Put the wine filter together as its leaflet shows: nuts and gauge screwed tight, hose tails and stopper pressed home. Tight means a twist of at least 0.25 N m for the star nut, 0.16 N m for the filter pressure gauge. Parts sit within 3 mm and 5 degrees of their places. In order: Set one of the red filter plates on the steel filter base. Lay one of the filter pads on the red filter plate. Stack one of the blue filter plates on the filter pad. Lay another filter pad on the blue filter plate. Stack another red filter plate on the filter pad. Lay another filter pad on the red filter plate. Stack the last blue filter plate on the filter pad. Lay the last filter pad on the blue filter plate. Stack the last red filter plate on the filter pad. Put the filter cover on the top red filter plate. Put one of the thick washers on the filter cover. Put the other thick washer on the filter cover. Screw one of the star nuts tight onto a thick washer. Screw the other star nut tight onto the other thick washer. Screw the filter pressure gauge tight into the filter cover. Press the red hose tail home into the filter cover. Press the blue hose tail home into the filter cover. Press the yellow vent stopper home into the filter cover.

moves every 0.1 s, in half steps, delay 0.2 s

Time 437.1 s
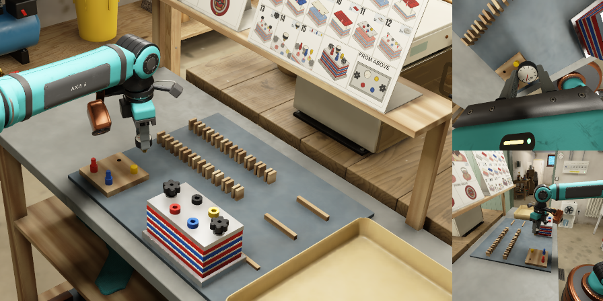C534 R465746618505600507531506405038

R588466377
R588474377494502499500
R586484379493502504500
R576502391491502506500
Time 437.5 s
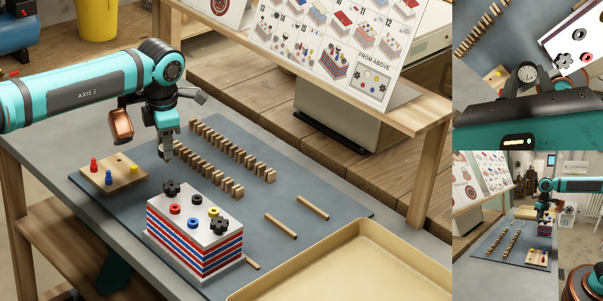C534 R480739598506600506531504405038

R563518406491502508500
R542526436491502508500
R523528463
R509520484
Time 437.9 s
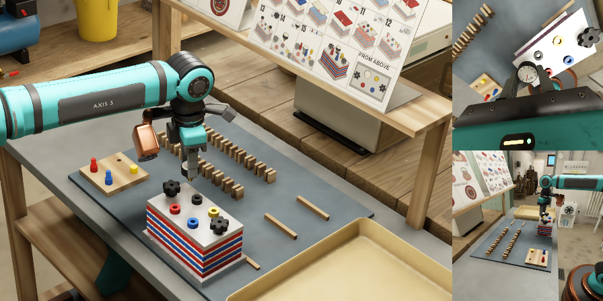C534 R493740580502600502530502405038

R501512494498500502500
hold
hold
hold
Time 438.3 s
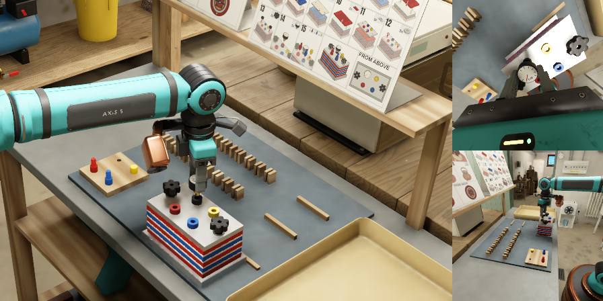C534 R495743577500600500530500404038

hold
hold
hold
R496498501
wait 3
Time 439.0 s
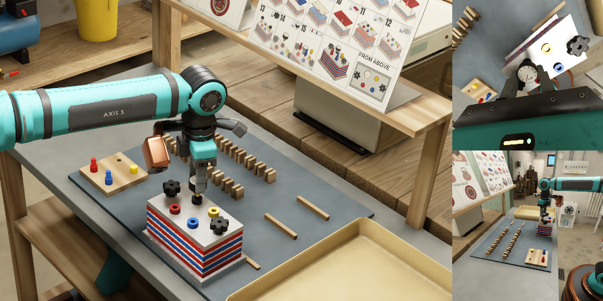C534 R495744577500600500530500404038

R498500498
R498506498
R498510498
R498512500
R498510500
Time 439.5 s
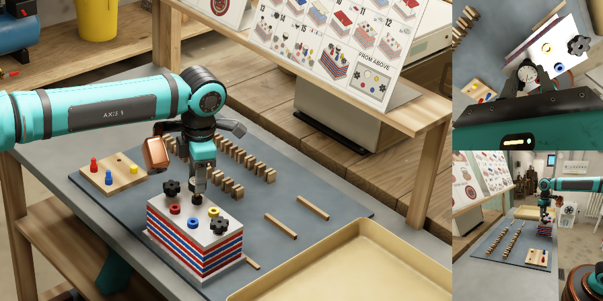C534 R495745577500600500530500404038

R498508500
hold
hold
hold
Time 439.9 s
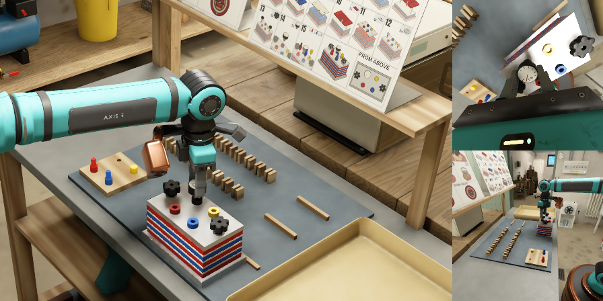C534 R495747577500600500530500404038

R498500500500544500504
R498500500500586500500
R498500500500620500500
R498500500500630500500
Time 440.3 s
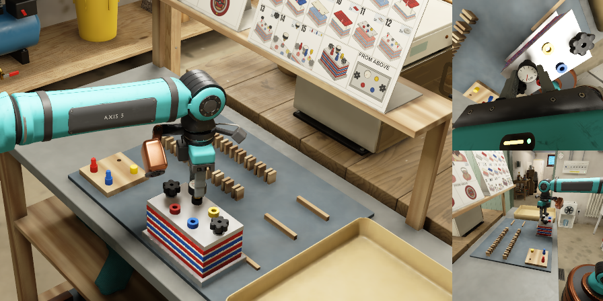C534 R495747577500600500510500400038

R498500500500634500500
R498500500500634500500
R498500500500634500500
R498500500500634500500
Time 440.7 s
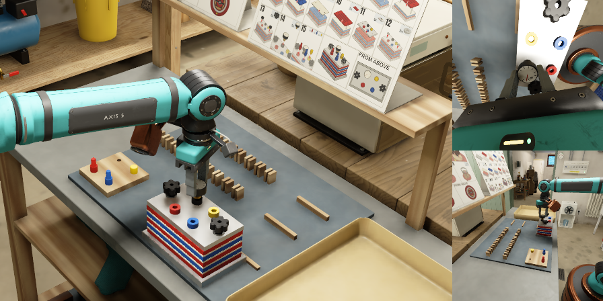C534 R495747578500600500438500422038

R498500500500636500500
R498500498500636500500
R498500498500636500500
R498500498500634500500
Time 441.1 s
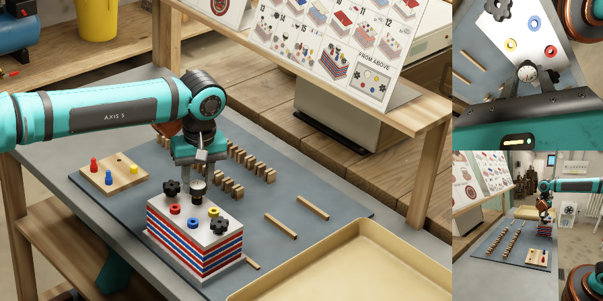C534 R495747578500600500401500489038

R498500498500634500500
R498500498500634500500
R498500498500634502500
R498500498500636500500
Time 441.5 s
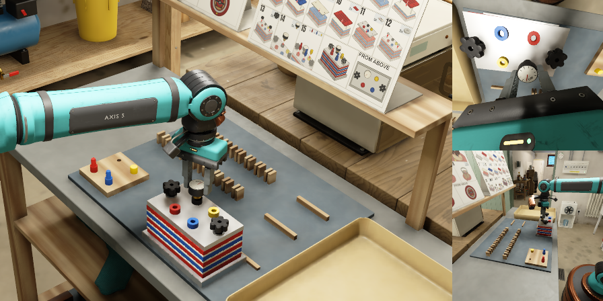C534 R495747578500600500428500569038

R498500498500636500500
R498500498500636500500
R496500499500634500500
R496500499500634500500
